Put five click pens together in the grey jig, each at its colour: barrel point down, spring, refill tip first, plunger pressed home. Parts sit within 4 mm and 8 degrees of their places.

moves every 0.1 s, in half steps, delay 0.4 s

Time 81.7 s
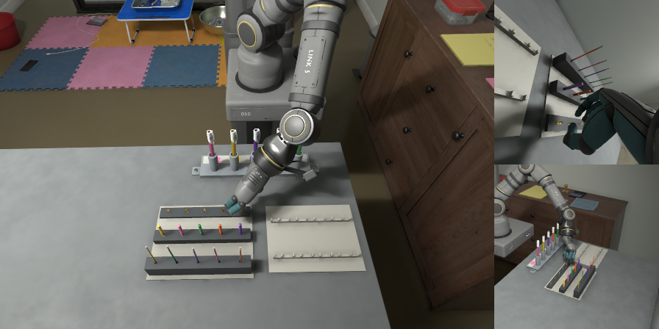C552 R493641333466593515437489423007t514525590i515553591m505536562e535551410

hold
R500500500
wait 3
R500506500
R500514502500500498500
R500520502
R500520500
R498516500
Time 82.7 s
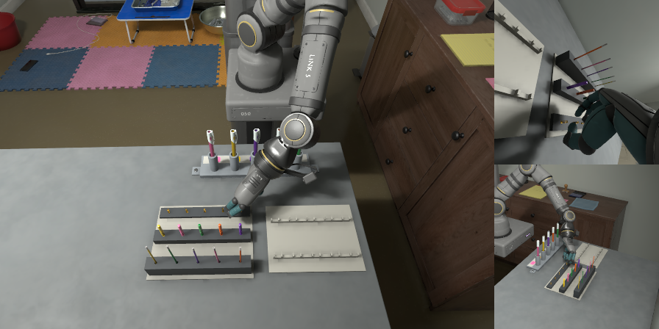C552 R493642333466593515437489423007t514525590i515553591m505536562e536553409

hold
R498504500
hold
hold
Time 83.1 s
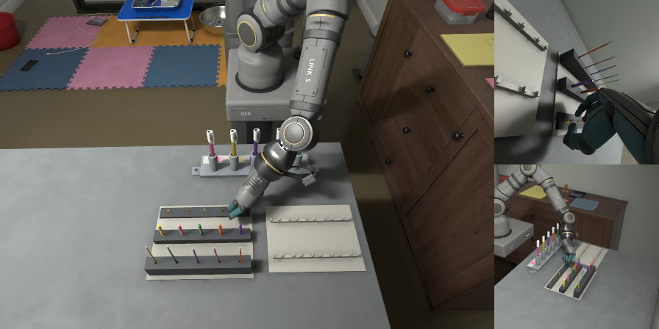C552 R493645334466593515437490423007t514525590i515553591m505536562e537554408

hold
R500500498
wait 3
Rt500502500i500498500
Rt500504500i500495500
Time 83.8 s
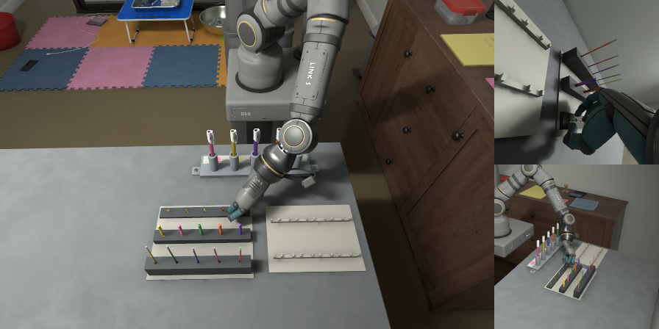C552 R493647334467593515437490423007t514525590i515553591m505536562e537555407

hold
Ri500495500
Rt500502500i500495500
Rt500502500i500495500
Rt500503500i500495500
Rt500503500
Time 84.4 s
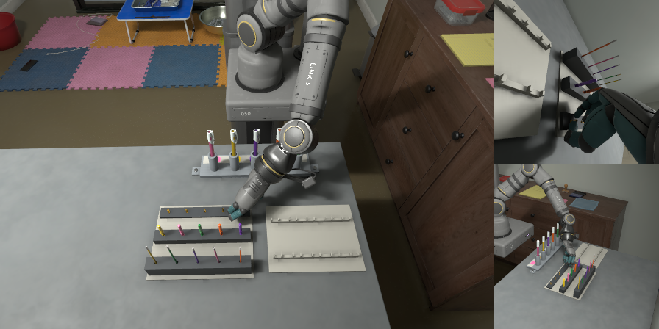C552 R493647334467593515437490423002t514529590i515549592m505536562e537555407

Rt500499500i500499500
Rt500500499i500499499m500500499
Rm500500498
Rt501502499i501498499
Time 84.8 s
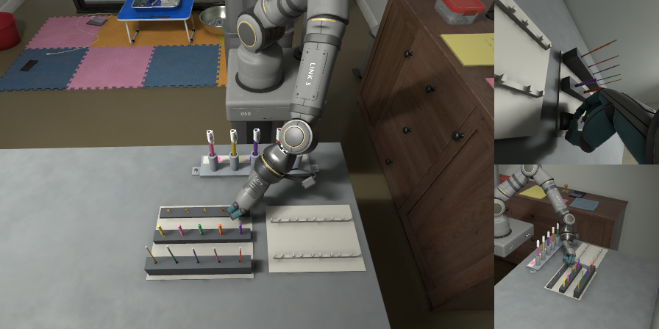C552 R493647334467593515437490423000t514530590i516545592m505536562e537555407

hold
Rm500500499
Ri500499499
Rt500501500
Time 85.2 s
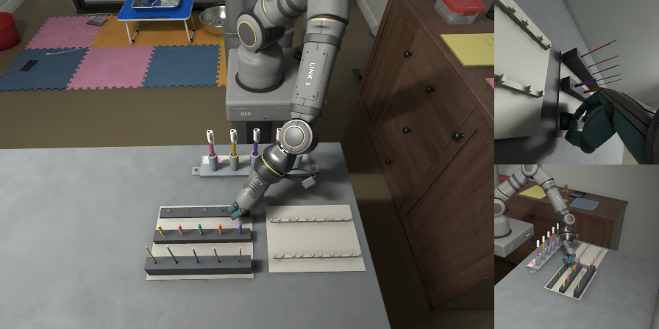C552 R493647334467593515437490423000t514530590i516544592m505536561e537555407

hold
Ri500499500
Rt500499500i500500501
Ri500502501
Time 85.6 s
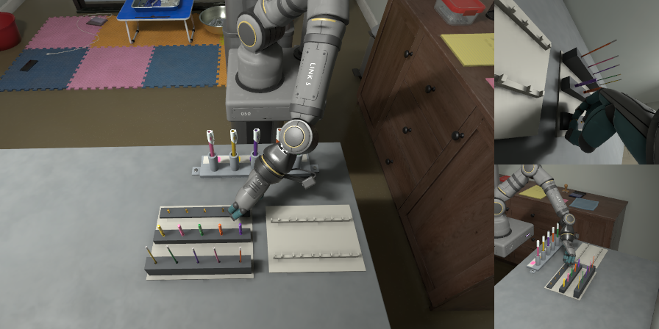C552 R493647334467593515437490423000t515530590i516544592m505536560e537555407

Rt500497500i500502500
Rt500497500i500503500
Rt500494500i500507499m500500501
Rt500497500i499507499
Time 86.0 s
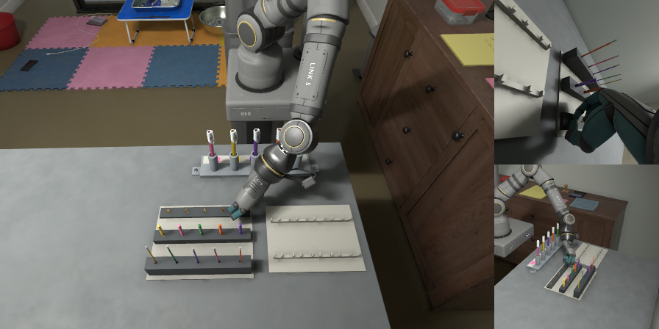C552 R493647334467593515437490423000t515530590i516544592m505536560e537555407

Rt500499500m500500502
hold
hold
hold
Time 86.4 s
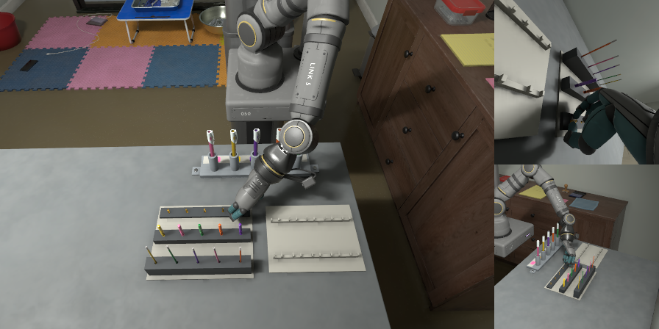C552 R493647334467593515437490423005t515526590i516549592m505536560e537555407

R498498500
R498492500
R498484500
R498478500
R498478500
R498482500
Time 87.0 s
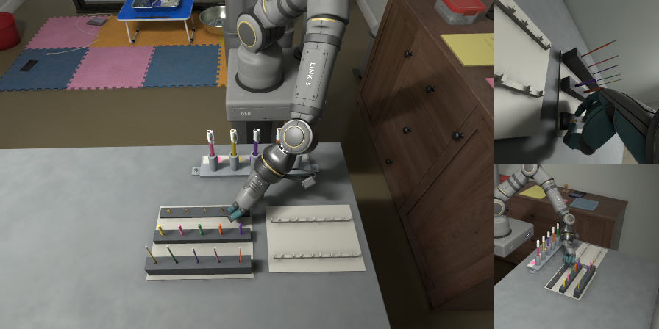C552 R493647334467593515437490423007t514526590i515553591m505536562e537555407

hold
hold
R498498498
hold
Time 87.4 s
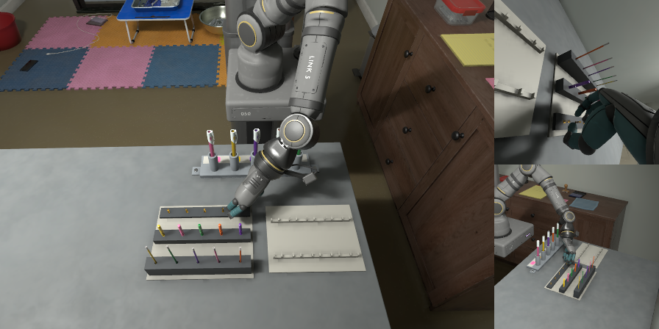C552 R493643334467593515437490423007t514526590i515553591m505536562e536553409

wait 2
R500508500
R500516500
R500520500
R498520500
R498516500
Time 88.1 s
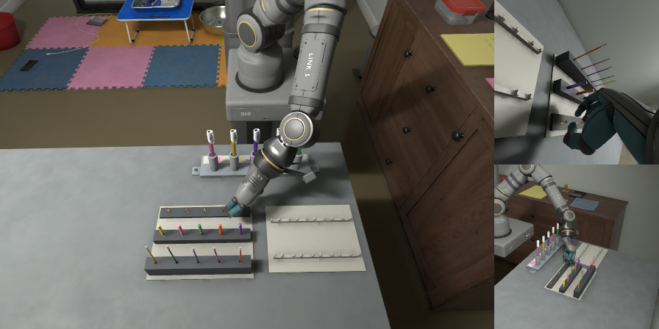C552 R493642334467593515437490423007t514526590i515553591m505536562e536552409

R500510500
hold
hold
hold
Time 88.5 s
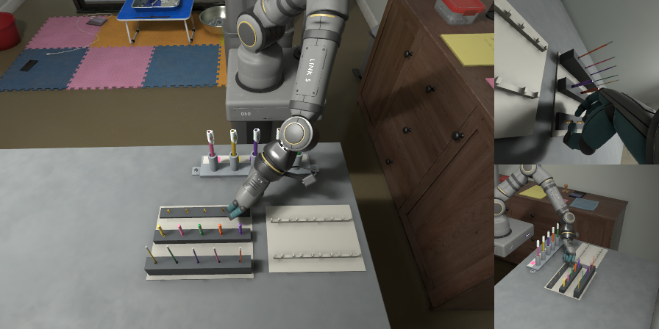C552 R493645334466593515437490423007t514526590i515553591m505536562e537554408

Rt500503500i500498500
Rt500505500i500495500
hold
Ri500495500
Rt500502500i500495500
Rt500502500i500495500
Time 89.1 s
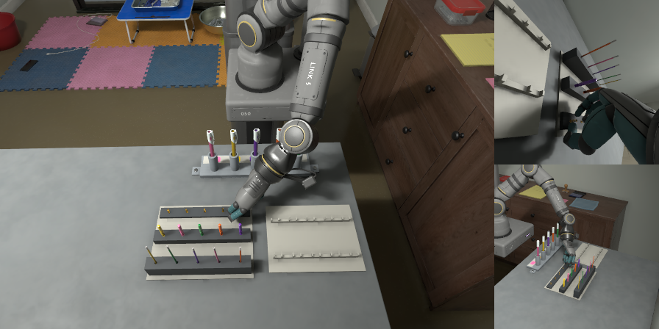C552 R493647334467593515437490423006t514526590i515553591m505536562e537555407

Rt500503500i501495500
Rt500499500i500499500
Rt500500499i500500499
Ri500500499m500500499
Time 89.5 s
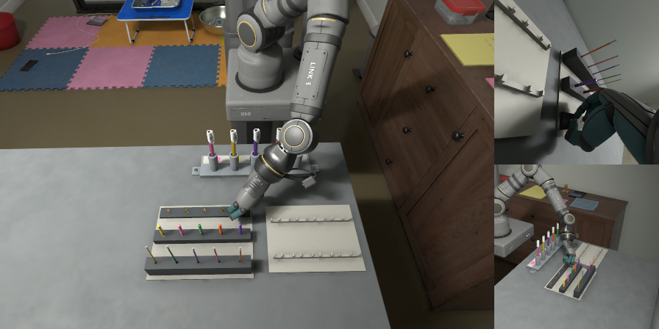C552 R493647334467593515437490423000t514530590i515547592m505536562e537555407

Rt500502499i500498499m500500498
hold
hold
R498484500
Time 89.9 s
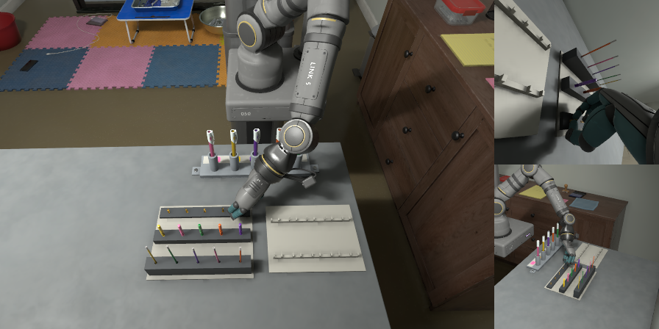C552 R493647334467593515437490423000t514530591i516545592m505536562e537555407

R498466500t501501500
R500448502
R505438507
R521426519500496500500
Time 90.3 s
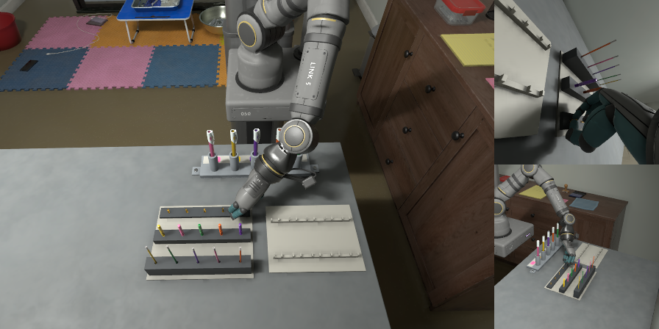C552 R493647334467593515437490423000t514531590i516544592m505537560e537555407

R535418531500494500500
R547412544500492500500
R552408549502492500500
R554408553502492502500
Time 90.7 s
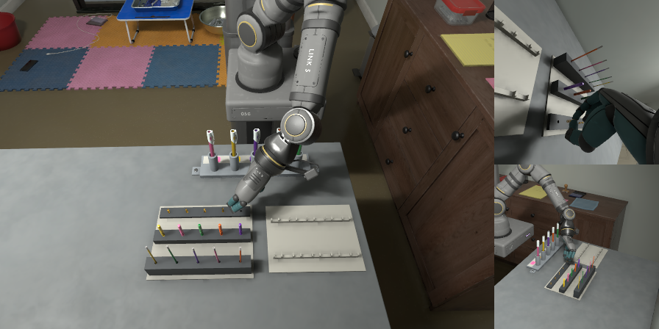C552 R494639334467593515437490423000t515531590i516544592m505536560e535550411

R559410554502492502500
R566424561500490500500
R575442568500488500500
R580468573502486500500
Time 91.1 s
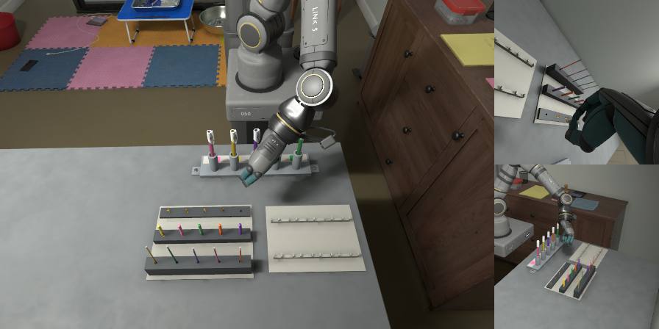C552 R501623341466593513440490420000t515531591i516544592m505536560e528541424

R577488571502486502500
R563506557502490500500
R544518540500494500500
R523518521
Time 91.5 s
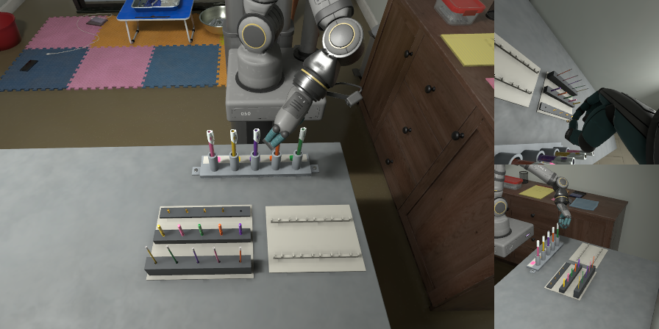C552 R513609352465593511446489417000t515531591i516544592m505536560e513535436

R509512509
R502506502502500500500
hold
R498500498
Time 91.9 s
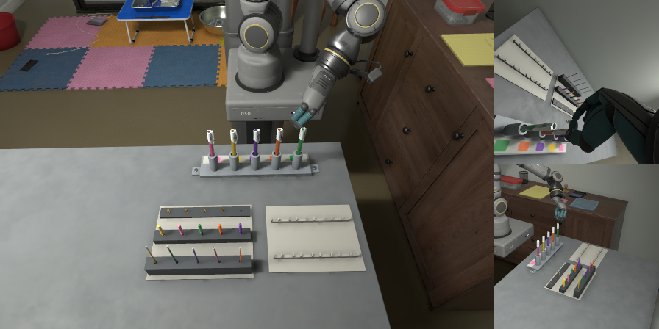C552 R525609363464593509452490413000t515531591i516544592m505536560e508534439

hold
hold
R498502500493500493500
R496506501488500488500
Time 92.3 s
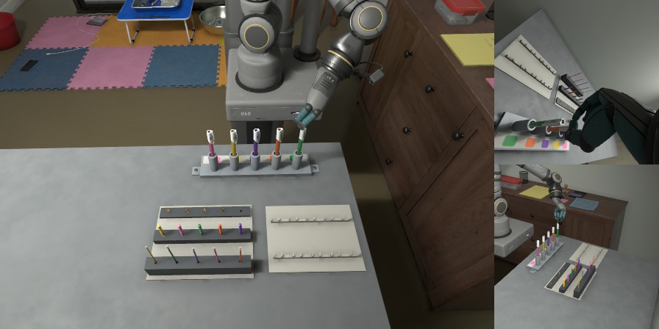C552 R527611364464593509452490413000t515531591i516544592m505536560e509535439

R496508501490500487500
R498508500
R500508500498500498500
R500508498
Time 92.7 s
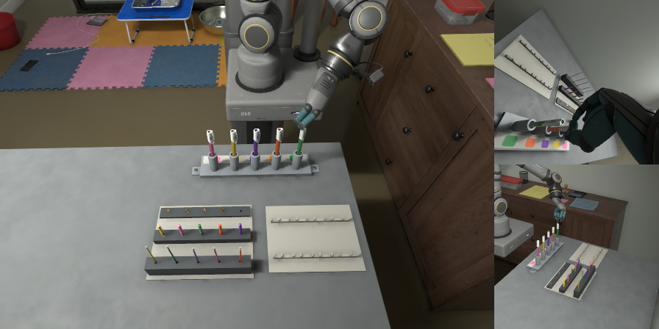C552 R527611364465593508452490413000t515531591i516544592m505536560e508534439

R498508498
R498508498
hold
hold
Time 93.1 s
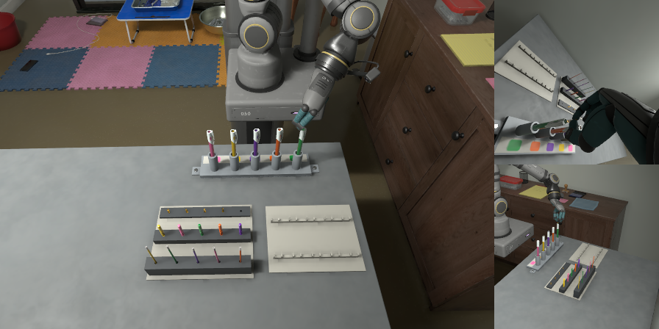C552 R526612364470595504451488413000t515531591i516544592m505536560e505534440

hold
Ri500499500
Rt500501500i500499500
Rt500499500i500501500
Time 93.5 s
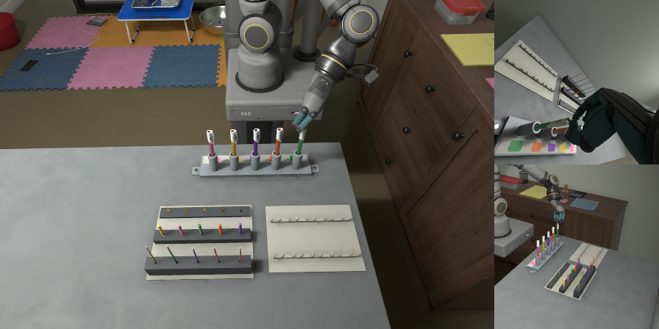C552 R526614364470595503451488413000t515531591i516544592m505536560e506534439

Rt500498500
Rt500497500i500502500
Rt500497500i499503500
Rt500495500i499507500
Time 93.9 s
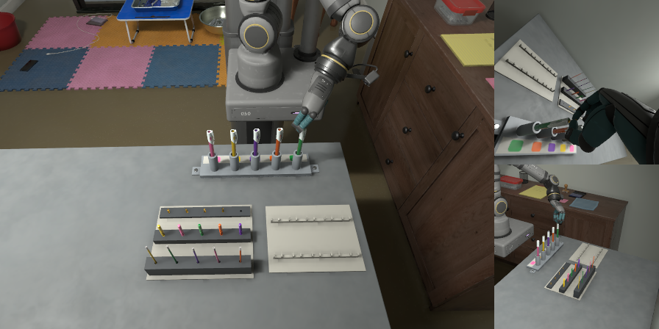C552 R526614364470595503451488413000t515531591i516544592m505536560e506534439

Rt500497500i499507500m500500501
Rt500499500m500500502
hold
hold
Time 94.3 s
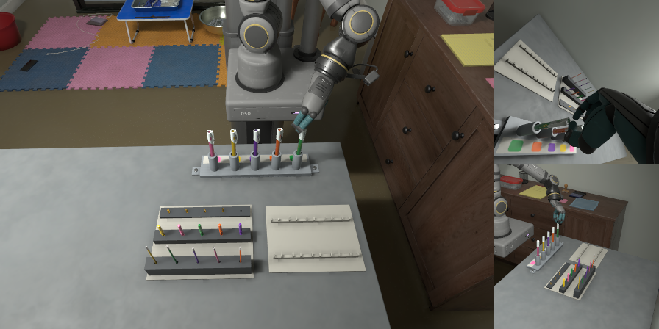C552 R526614364470595503451488413002t515528591i515547592m505536560e506534439

hold
R498498498
R495482497
R487468492502502500500
R462468473502506502500
R434480453505512503500
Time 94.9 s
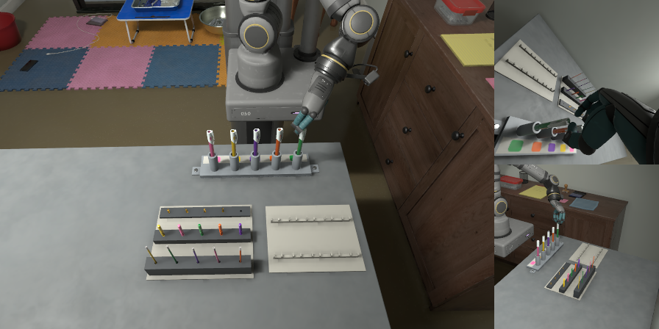C552 R526614364470595503451488413006t515526591i515553592m505536562e506534439

R414496436505516505500
R407510431505516505500
R405526433505514505500
R408542437505512503500
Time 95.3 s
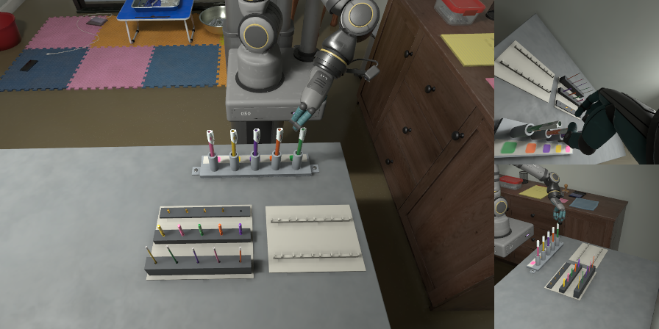C552 R524610362470595505450488414006t515526591i515553592m505536562e504534440

R417560442503510504500
R423574445500508502500
R428582448500506502500
R430586452500504502500
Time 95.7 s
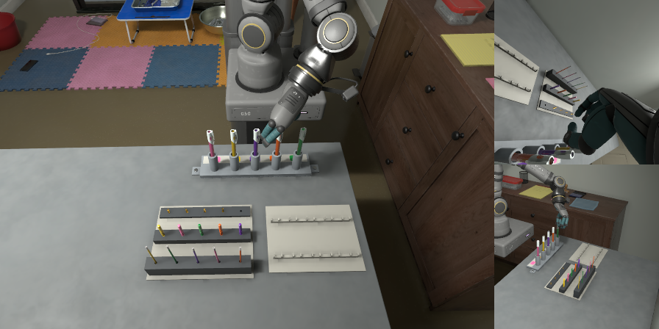C552 R508611351468594511443490419006t515526591i515553592m505536562e512535436

R439586458
R450582465500502500500
R464574475
R476562485
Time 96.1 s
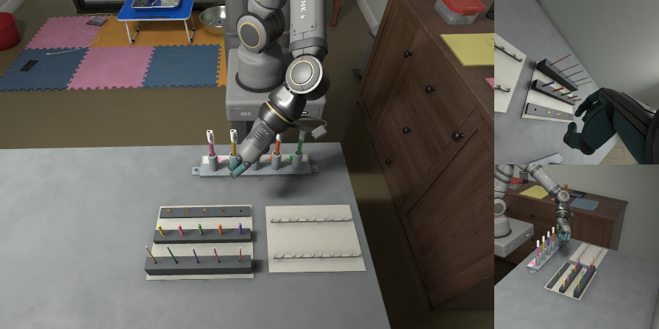C552 R494623341467593515438490422006t515526591i515553592m505536562e525540424

R487540492
hold
hold
hold
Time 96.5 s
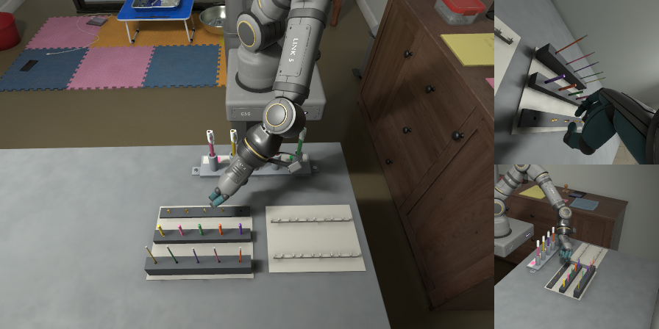C552 R484637334466593516437490423006t515526591i515553592m505536562e531549410

R500508500
R500516500
R500520500
R500520500
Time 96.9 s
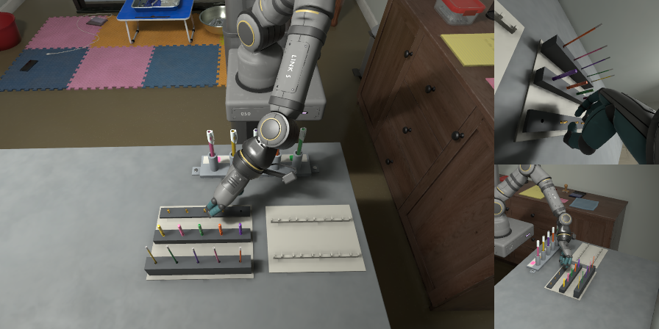C552 R483642333466593516437490423006t515526591i515553592m505536562e533552407

R500516500
R498510500
hold
hold
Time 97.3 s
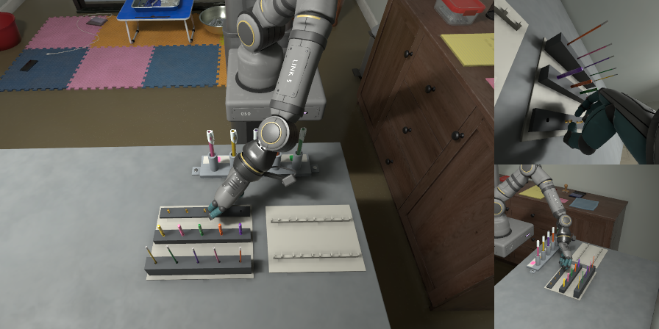C552 R483645333466593515437490423006t515526591i515553592m505536562e533553406

hold
Rt500504500i501497500
Rt500506500i501494500
hold
Ri500494500
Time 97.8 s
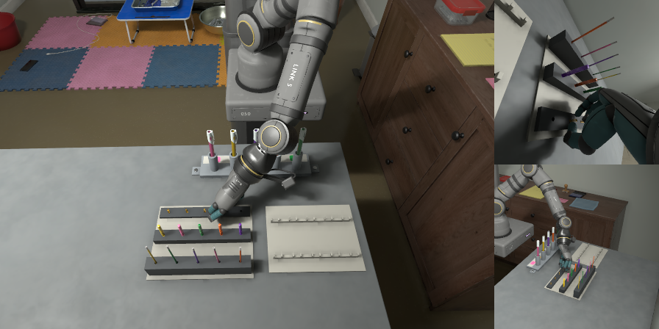C552 R483647334466593515437490423006t515526591i515553592m505536562e534555405

Rt500502500i500494500
Rt500502500i501495499
Rt500499499i500498499
Rm500500499
Ri500500499
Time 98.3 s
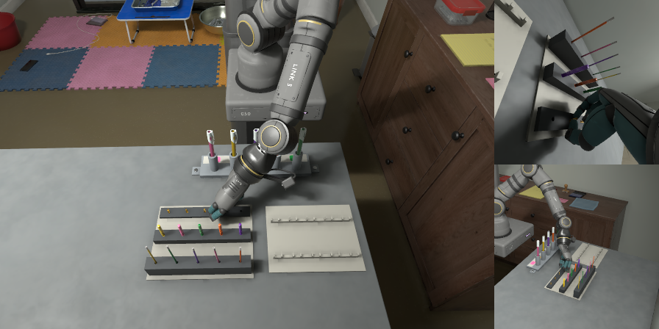C552 R483647334466593515437490423000t515531591i516547592m505536562e534555405

Rt500502499i500499499m500500498
hold
hold
R500484500
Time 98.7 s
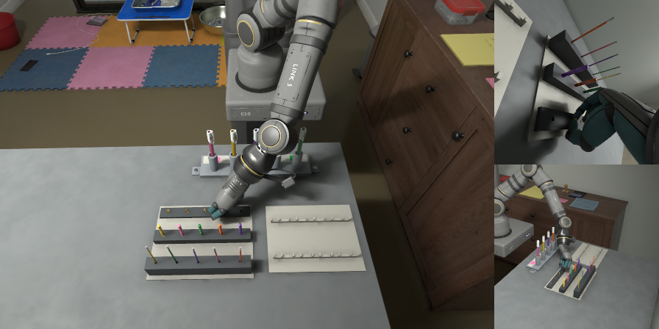C552 R483647334466593515437490423000t515531591i516545592m505536562e534555405

R500466500
R502448502
R505438507
R517428520500498500500
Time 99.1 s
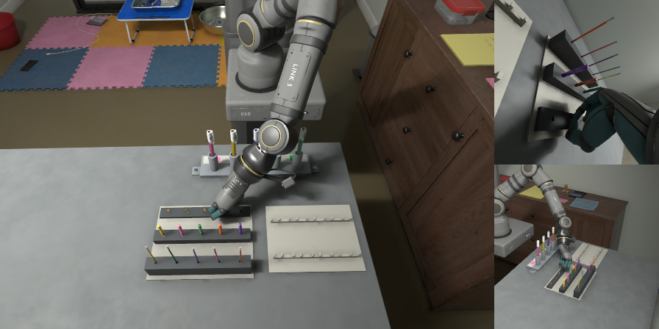C552 R483647334466593515437490423000t515531590i516545592m506537560e534555405

R529420532500494500500
R543412542500492500500
R547408548500492500500
R550408551502492500500
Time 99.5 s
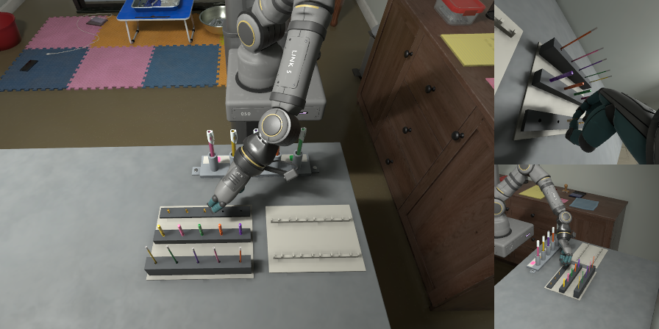C552 R484639334467593515437490423000t515531590i516545592m506536560e532550409

R555412555502492500500
R562424562502490502500
R569440569500488502500
R574464574500486502500
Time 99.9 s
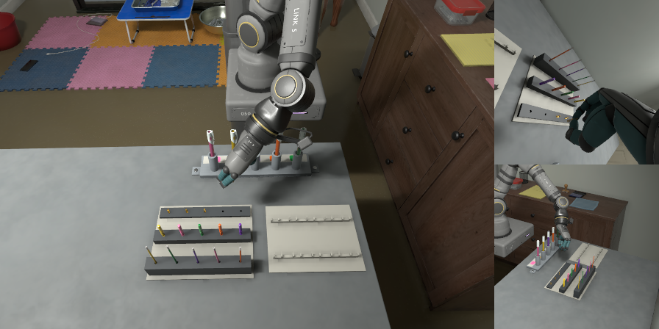C552 R492621342466593513441489420000t515531590i516545592m506536560e522538428

R573486572500486500500
R559508558502490500500
R540520541502494500500
R521518521
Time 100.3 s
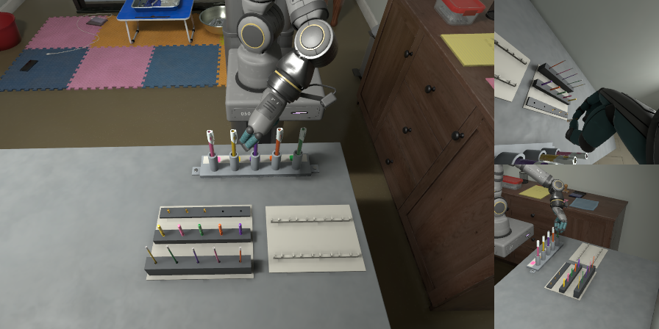C552 R502610352465593511446490417000t514531590i516545592m506536560e508535437

R509512509
R502504500
hold
hold
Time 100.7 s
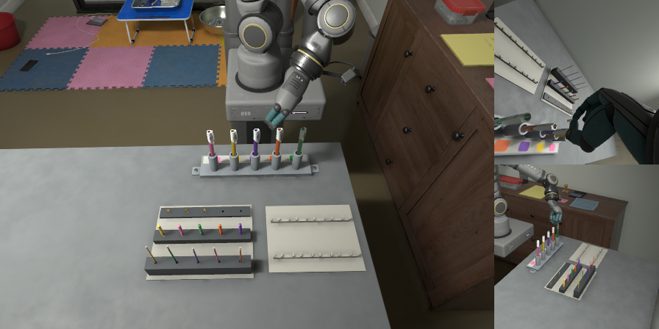C552 R513609363464593509452489413000t514531590i516545592m506536560e499535441

hold
R498504500495500497500
R498508502493500495500
R498510502
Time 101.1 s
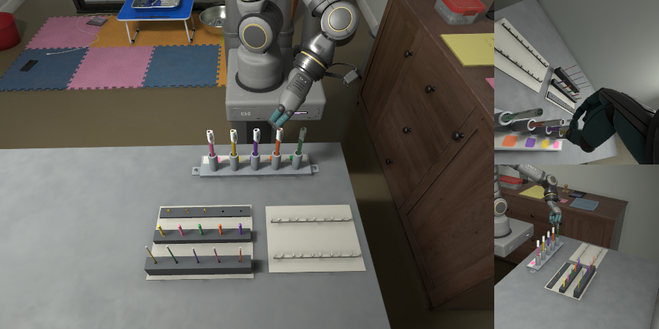C552 R514611364464593509452490413000t514531590i516545592m506536560e500535441

R498508502
R498508500
R498508498
R498510498
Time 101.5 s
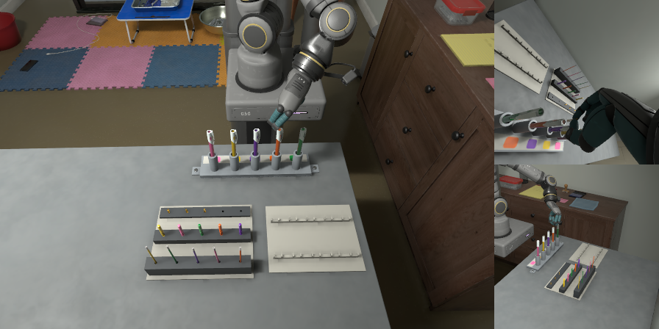C552 R514612364466594507452488413000t514531590i516545592m506536560e499535442

R500510498
hold
hold
hold
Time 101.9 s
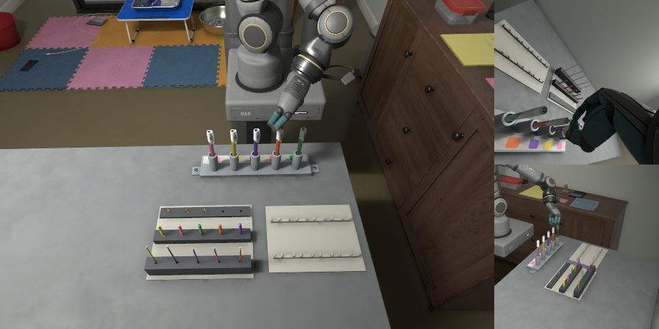C552 R514613364466594506452488413000t514531590i516545592m506536560e499535442

hold
Rt500501500
Rt500499500i500501500
Rt500498500i500502500
Rt500497500i500503500
Rt500497500i500503500
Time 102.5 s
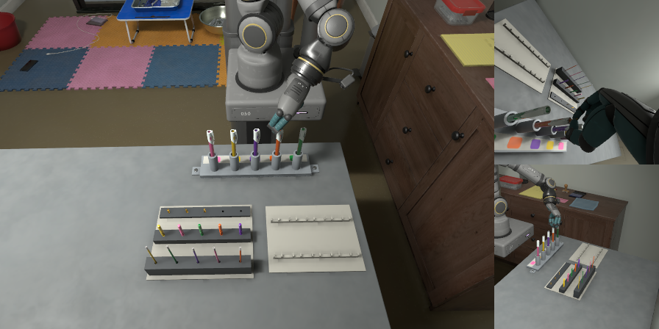C552 R514614364466594506452488413000t514531590i516545592m506536560e500535441

Rt500495500i499507500m500500501
Rt500497500
Ri499504500m500500502
hold
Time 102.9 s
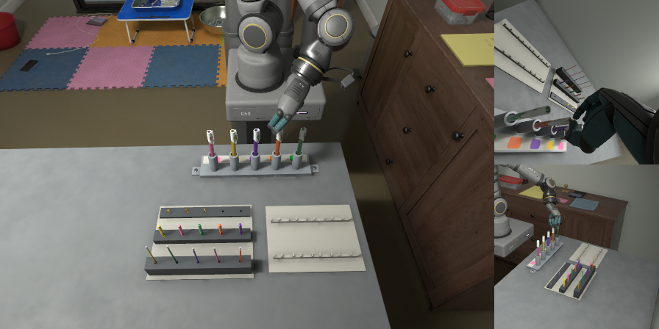C552 R514614364466594506452488413000t514529590i516547592m506536560e500535441

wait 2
R498496498
R495482497e480504501
R489468492e474504504
R466468475500506500500e488502500
